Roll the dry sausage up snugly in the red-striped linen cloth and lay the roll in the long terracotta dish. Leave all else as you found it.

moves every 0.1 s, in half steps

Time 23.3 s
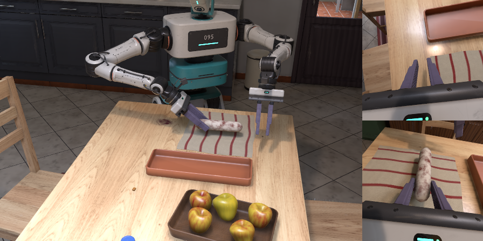C528 R533710621576563486481500402047e413653658 L583695583492590456402500519026e618639681

R500546500500500500520
R500522500
R500504500
hold
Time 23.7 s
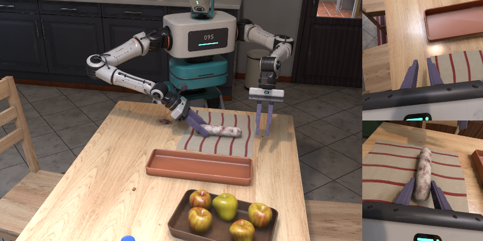C528 R533714621576563485481500402057e414655657 L583695583492590456402500519026e618639681

hold
hold
hold
hold
R496476501
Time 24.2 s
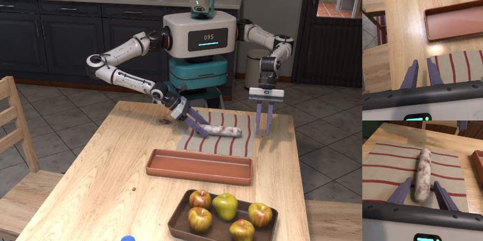C528 R533714621576563486481500402067e414655658 L583695583492590456402500519026e618639681

R490450500500502502497
R485432497503508503500
R482430492507514503500
R480452484510524506500
